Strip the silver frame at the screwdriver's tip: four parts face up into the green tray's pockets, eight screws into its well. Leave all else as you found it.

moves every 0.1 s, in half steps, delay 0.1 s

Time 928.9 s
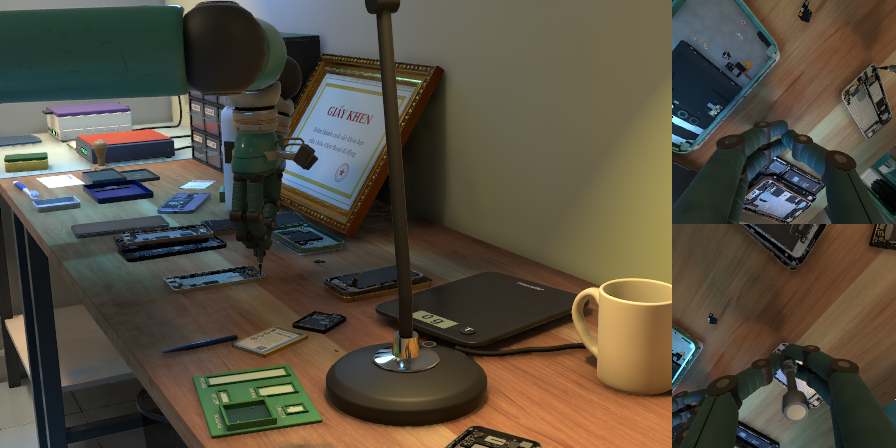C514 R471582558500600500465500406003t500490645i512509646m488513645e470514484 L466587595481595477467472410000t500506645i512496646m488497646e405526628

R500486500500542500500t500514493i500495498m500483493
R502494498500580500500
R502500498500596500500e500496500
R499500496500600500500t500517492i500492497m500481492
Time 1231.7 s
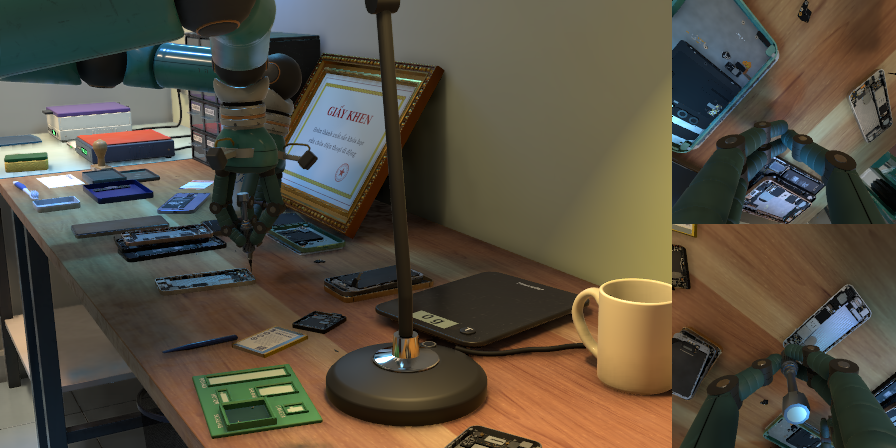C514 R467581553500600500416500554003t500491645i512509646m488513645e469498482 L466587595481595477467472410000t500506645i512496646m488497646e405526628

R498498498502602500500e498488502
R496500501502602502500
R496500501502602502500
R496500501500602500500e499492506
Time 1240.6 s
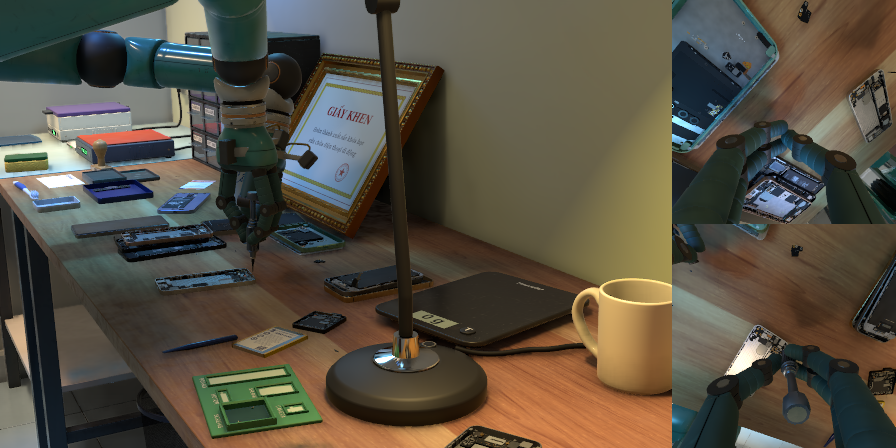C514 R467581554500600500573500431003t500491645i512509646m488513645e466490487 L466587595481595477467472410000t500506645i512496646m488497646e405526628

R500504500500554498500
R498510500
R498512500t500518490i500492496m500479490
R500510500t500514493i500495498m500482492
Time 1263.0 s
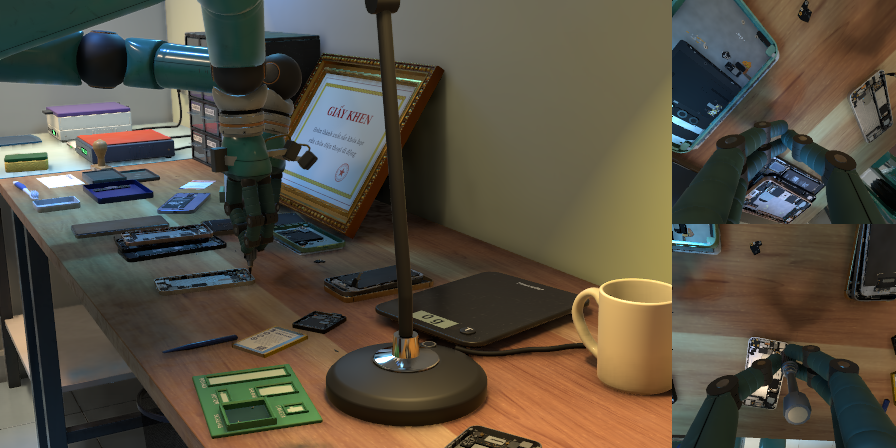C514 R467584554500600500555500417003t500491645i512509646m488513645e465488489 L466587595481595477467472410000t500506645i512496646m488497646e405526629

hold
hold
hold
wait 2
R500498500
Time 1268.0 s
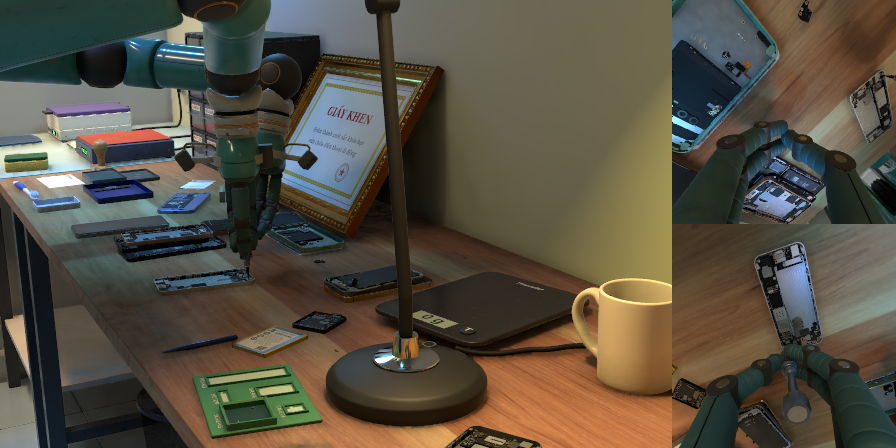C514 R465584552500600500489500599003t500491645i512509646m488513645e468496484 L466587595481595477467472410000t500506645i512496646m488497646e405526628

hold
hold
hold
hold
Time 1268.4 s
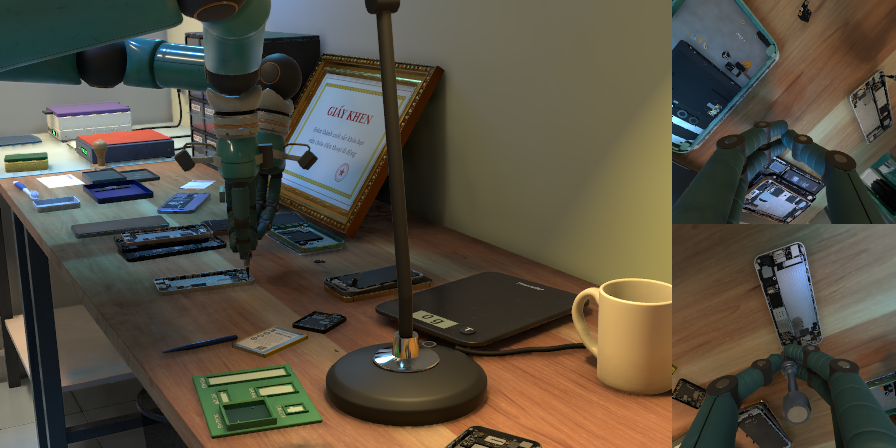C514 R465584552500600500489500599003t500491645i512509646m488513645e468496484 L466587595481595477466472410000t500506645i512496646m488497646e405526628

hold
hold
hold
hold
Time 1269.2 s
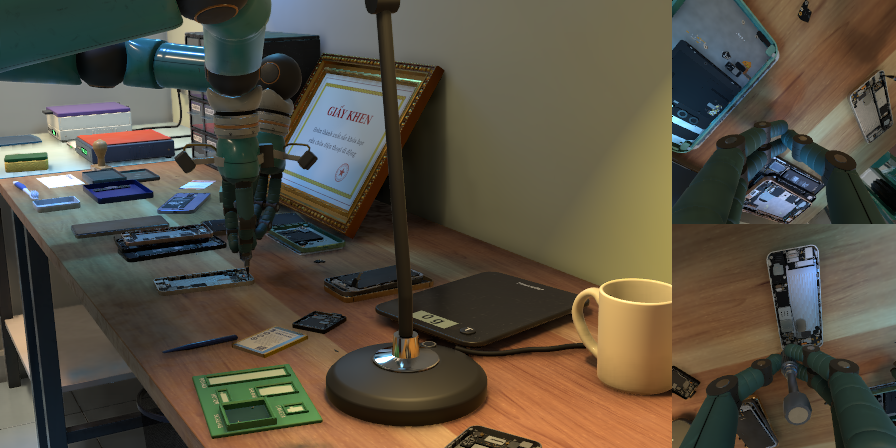C514 R465584552500600500470500595003t500491645i512509646m488513645e468496483 L466587595481595477466472410000t500506645i512496646m488497646e405526628

R504504497498404500500
R504504497498402500500
R506504499498402500500e502506498
R506504499500402500500
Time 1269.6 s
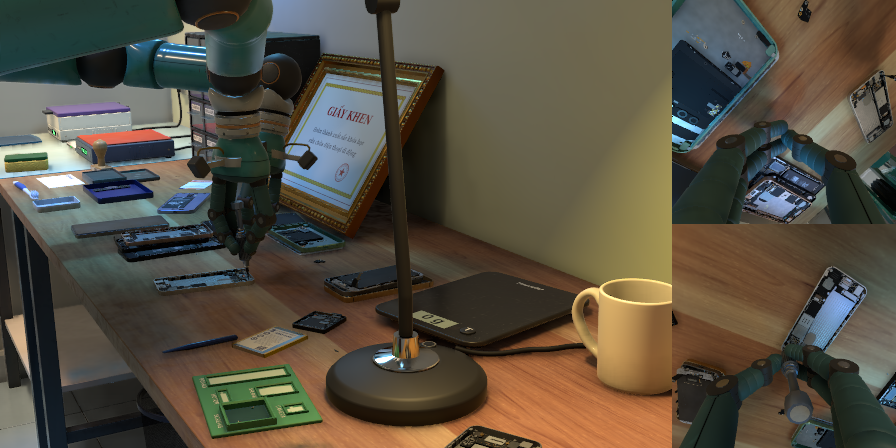C514 R466584552500600500417500555003t500491645i512509646m488513645e469498483 L466587595481595477466472410000t500506645i512496646m488497646e405526629

R504504501500404500500
R502504502498404500500e502508500
R502504502498402500500
R502504502498402500500e500502502
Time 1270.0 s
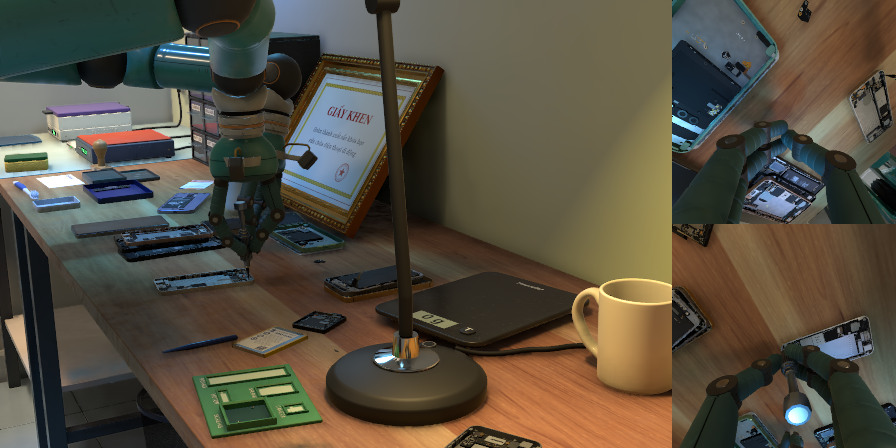C514 R467584552500600500401500488003t500491645i512509646m488513645e469499482 L466587595481595477466472410000t500506645i512496646m488497646e405526629

R502504502500402500500
R502504502500402500500
R502504502500404500500e502510500
R501502504500410498500
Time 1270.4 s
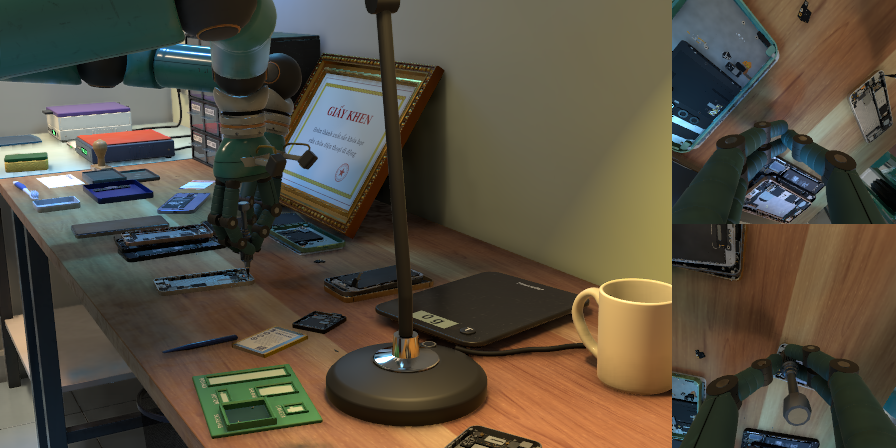C514 R467584553500600500433500426003t500491645i512509646m488513645e469501482 L466587595481595477467472410000t500506645i512496646m488497646e405526628

R499498504500444498500
R500498502500480500500
Rt500518491i500491496m500479490
Rt500513494i500495498m500482492
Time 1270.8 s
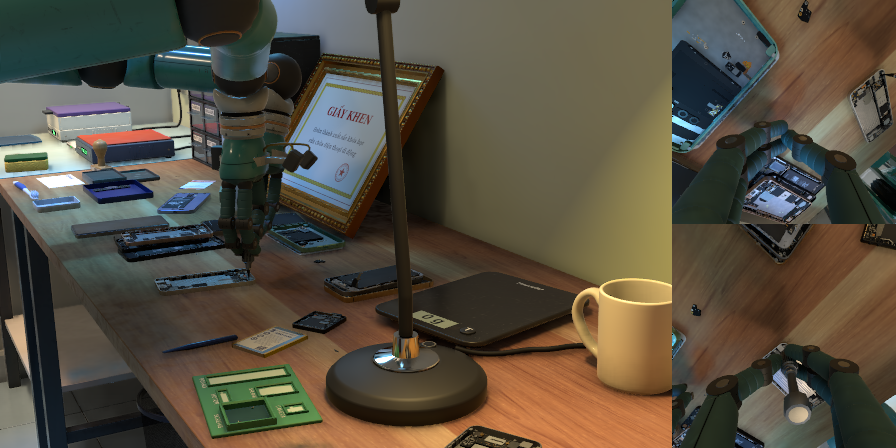C514 R467584553500600500470500405003t500491645i512509646m488513645e469502482 L466587595481595477466472410000t500506645i512496646m488497646e405526629

hold
hold
Rt500514493
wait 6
R500496500
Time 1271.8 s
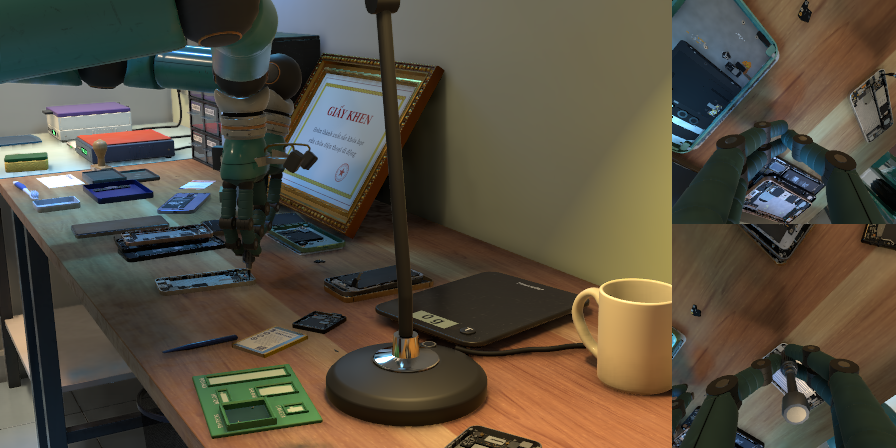C514 R467584553500600500470500405004t500490645i512509646m488513645e469502482 L466587595481595477467472410000t500506645i512496646m488497646e405526629

R498492500
R498492500
hold
hold
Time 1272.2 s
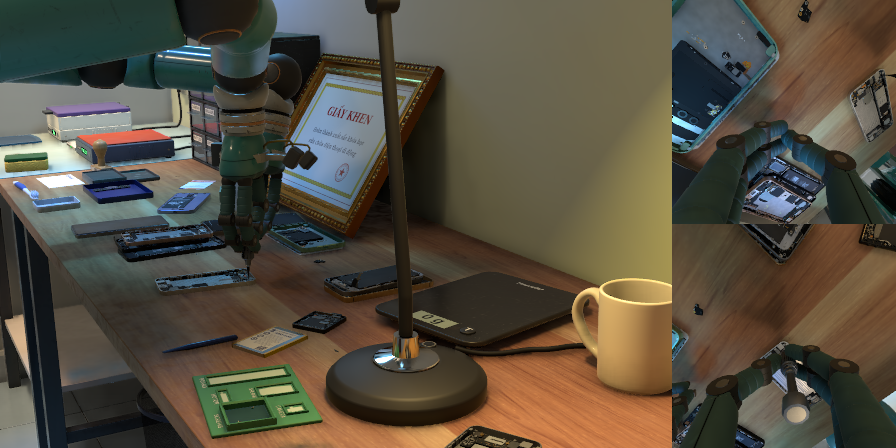C514 R467583553500600500470500405004t500490645i512509646m488513645e469501482 L466587595481595477466472410000t500506645i512496646m488497646e405526629

hold
R500502500
R500504500
R500504500
R500504500
R500504500
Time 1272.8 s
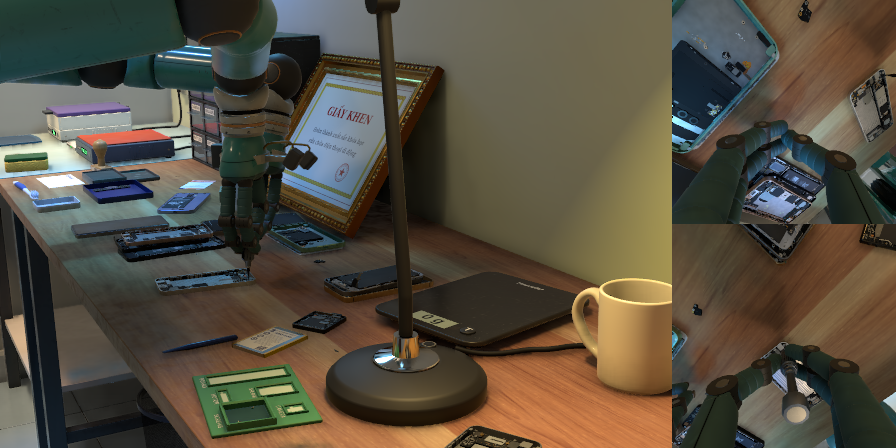C514 R467584553500600500470500405004t500490645i512509646m488513645e469501482 L466587595481595477466472410000t500506645i512496646m488497646e405526629

R500504500
hold
hold
hold
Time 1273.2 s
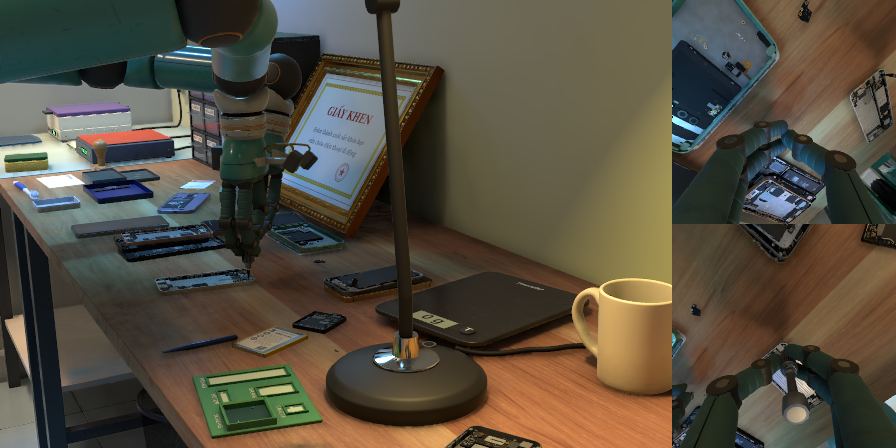C514 R467584553500600500470500405004t500490645i512509646m488513645e469502482 L466587595481595477467472410000t500506645i512496646m488497646e405526629

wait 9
R500494500
R500490500
hold
hold
R502500500
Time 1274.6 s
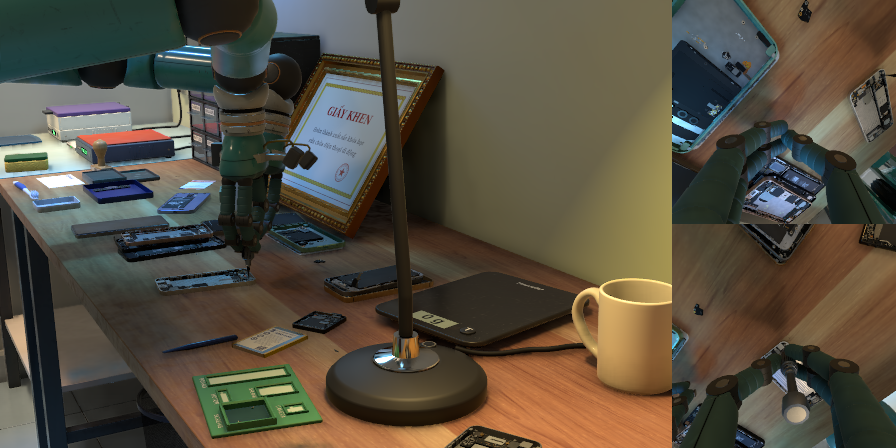C514 R467583553500600500470500405004t500490645i512509646m488513645e469501482 L466587595481595477466472410000t500506645i512496646m488497646e405526629

R504500501
R504502501
hold
R500504500
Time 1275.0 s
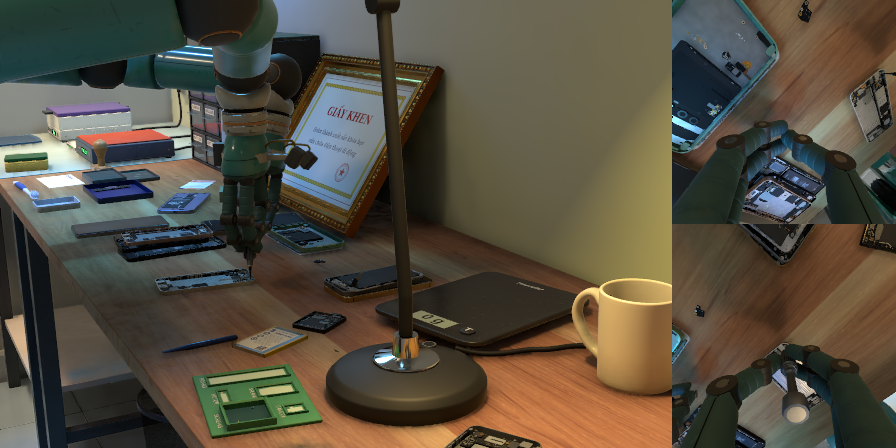C514 R468583553500600500470500405004t500490645i512509646m488513645e469501482 L466587595481595477467472410000t500506645i512496646m488497646e405526629

R500504498
R500504498
R500506500
Rt500516493i500494498
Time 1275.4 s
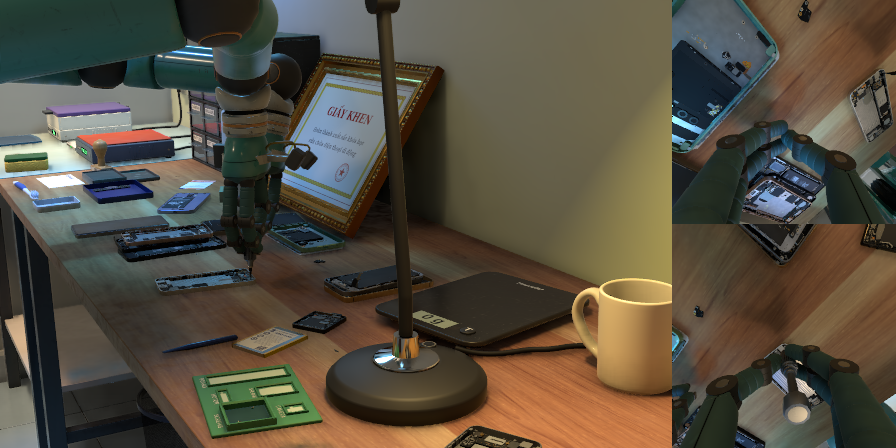C514 R468584553500600500470500405004t500490645i512509646m488513645e469502482 L466587595481595477466472410000t500506645i512496646m488497646e405526629

Rt500518491i500492497m500480491
Rt500520490i500490496m500479490
Rt500521489m500478490
hold
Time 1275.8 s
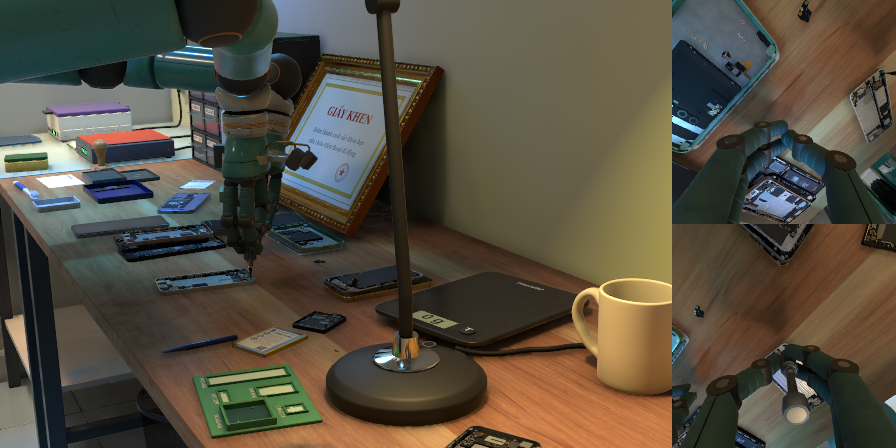C514 R468584553500600500470500405003t500490645i512509646m488513645e469502482 L466587595481595477467472410000t500506645i512496646m488497646e405526629

hold
hold
hold
hold
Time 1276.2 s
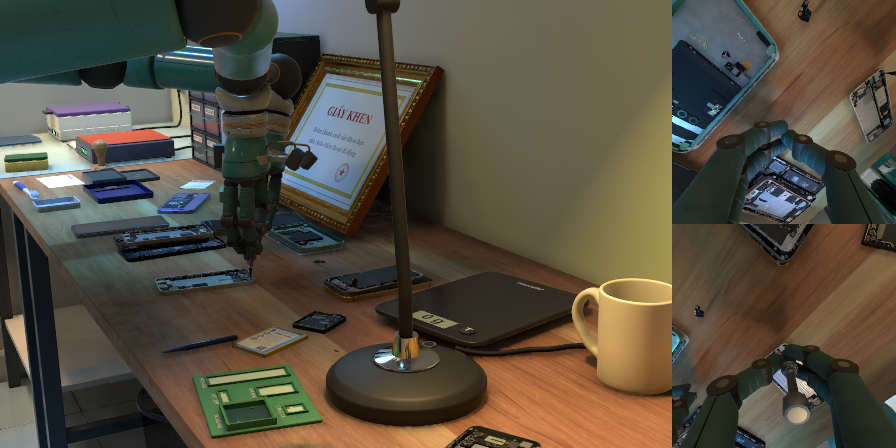C514 R468584553500600500470500405003t500491645i512509646m488513645e469502482 L466587595481595477466472410000t500506645i512496646m488497646e405526629

hold
hold
hold
hold
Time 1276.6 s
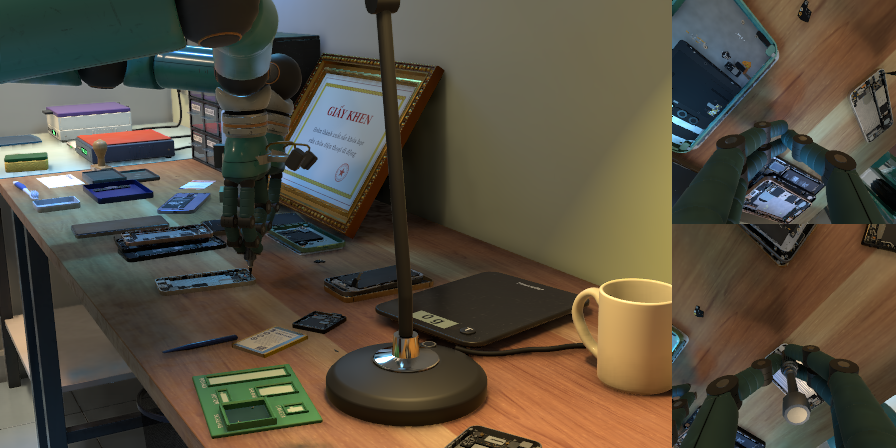C514 R468584553500600500470500405003t500491645i512509646m488513645e469502482 L466587595481595477466472410000t500506645i512496646m488497646e405526629

hold
R500502498
R500498498
hold
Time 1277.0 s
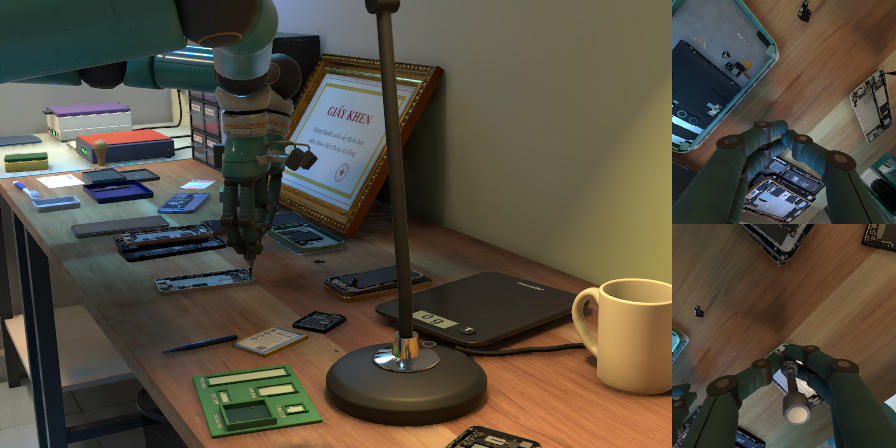C514 R468584553500600500470500405003t500491645i512509646m488513645e469502482 L466587595481595477466472410000t500506645i512496646m488497646e405526629

Rt500518491i500492497m500479491
R498500500t500514493i500495498m500482492
R498502500e499494504
R500504500
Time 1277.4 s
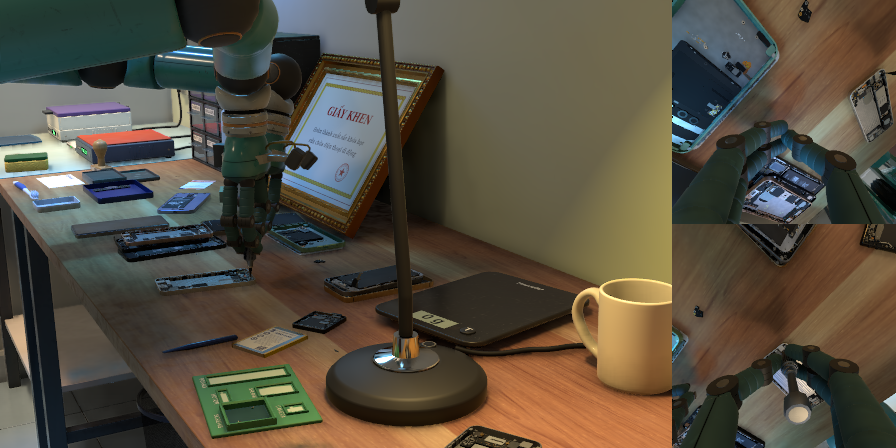C514 R468584553500600500470500405003t500491645i512509646m488513646e469502482 L466587595481595477466472410000t500506645i512496646m488497646e405526629

hold
R500506500
Rt500516492i500493497m500481491
R500504500t500518490i500491496m500479490
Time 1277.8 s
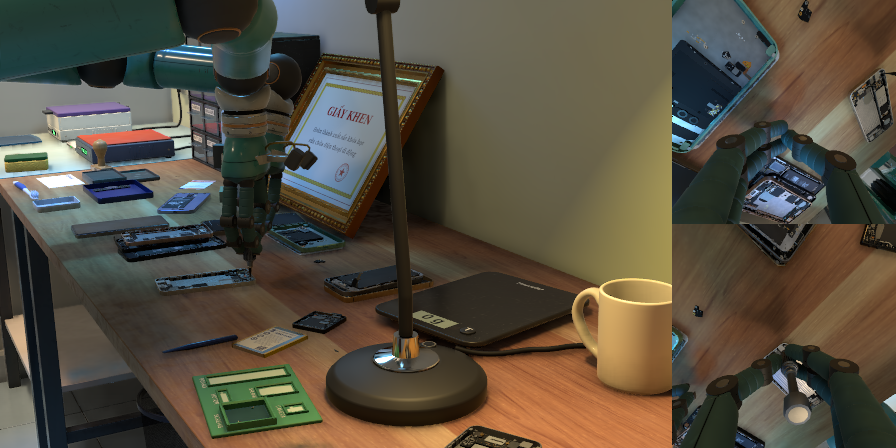C514 R468584553500600500470500405004t500490645i512509646m488513645e469501483 L466587595481595477467472410000t500506645i512496646m488497646e405526628

Rt500521489i500489495m500478489
hold
Ri500490496
hold
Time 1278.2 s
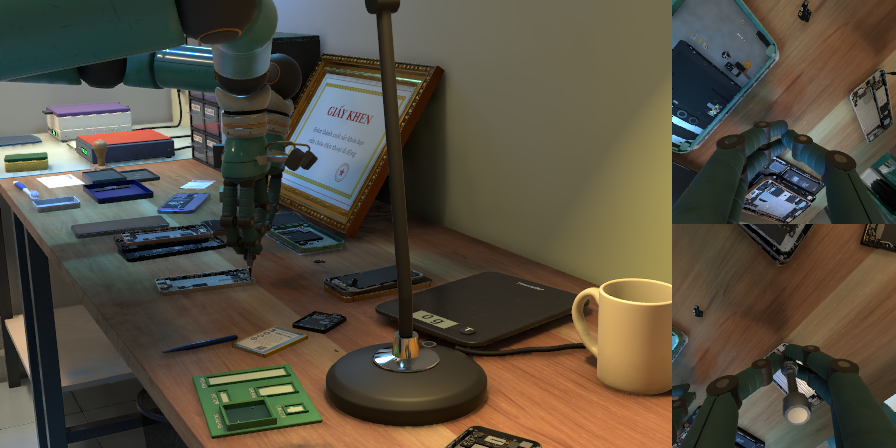C514 R468584553500600500470500405003t500491645i512509646m488513645e469501483 L466587595481595477466472410000t500506645i512496646m488497646e405526628

hold
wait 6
R500502500
hold
R500500500
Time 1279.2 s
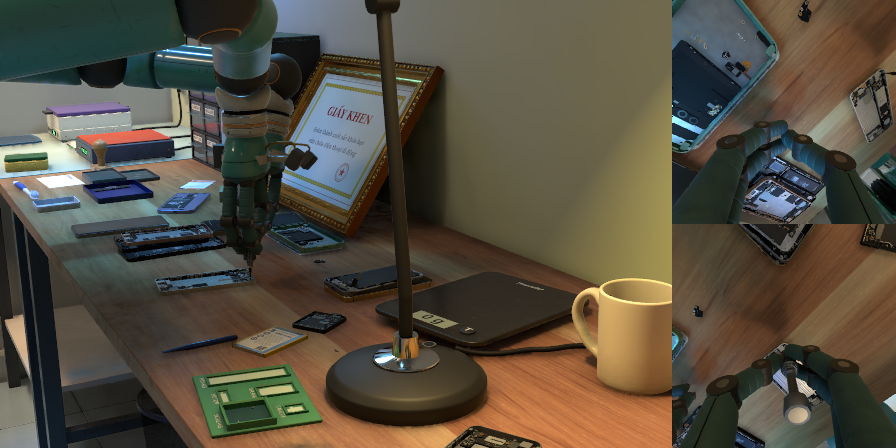C514 R468584553500600500470500405003t500491645i512509646m488513645e469501483 L466587595481595477467472410000t500506645i512496646m488497646e405526629

R500498500
R500494500
R500492500t500515493i500494498m500482492
R500488500t500514493i500495498
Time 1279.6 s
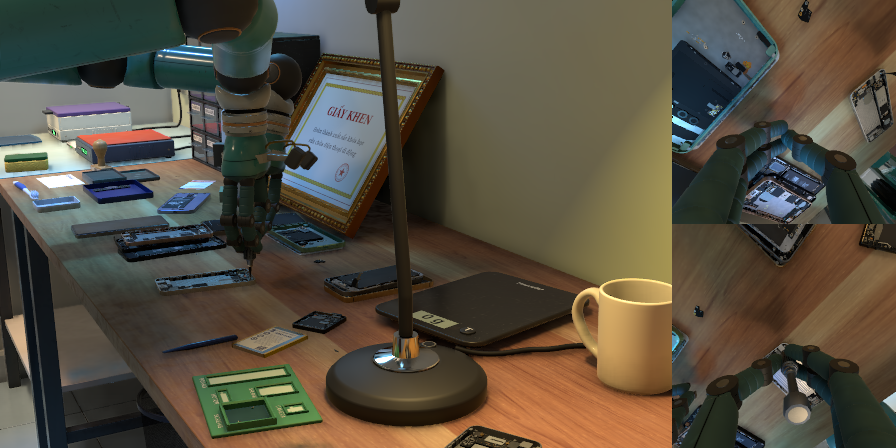C514 R468583553500600500470500405003t500491645i512509646m488513645e469500482 L466587595481595477467472410000t500506645i512496646m488497646e405526629

R500488500500506500500m500483493
R500492500500542500500
R500498498500580500500e498490502
R499500496500600500500
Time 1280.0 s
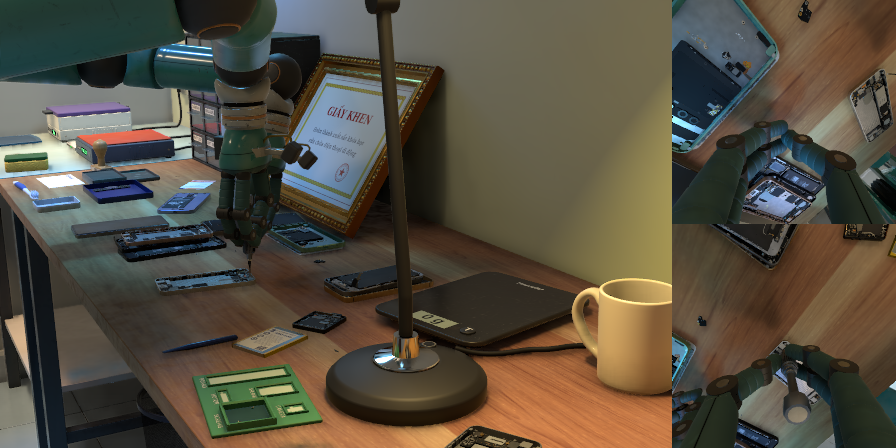C514 R468581553500600500443500418004t500490645i512509646m488513646e469499482 L466587595481595477466472410000t500506645i512496646m488497646e405526629

R499500496500604500500t500516492i500493497m500481491
R499500496500604500500t500519490i500491496m500479490e498490500
R497500496500604500500t500521489i500489495m500478489
R496500499502602500500
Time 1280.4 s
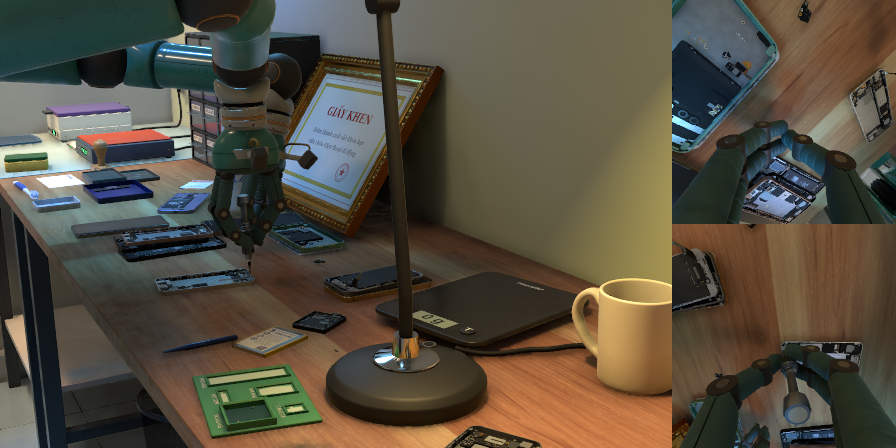C514 R467581552500600500402500480003t500491645i512509646m488513645e468497482 L466587595481595477466472410000t500506645i512496646m488497646e405525628

R496502499502602500500e500494500
R498500498500604500500t500520489
R496498499500604502500e499490504
R496500501502604500500
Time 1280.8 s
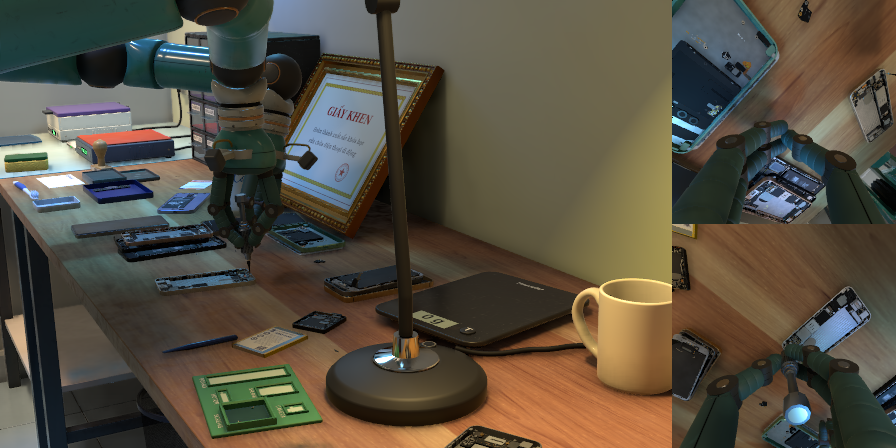C514 R466581552500600499415500553003t500491645i512509646m488513645e468496482 L466587595481595477467472410000t500506645i512496646m488497646e405525628

R496500503502604500500e497486505 Le500500500
R496502501500604500500
R498498502500604500500
R498498502502604500500e497490505
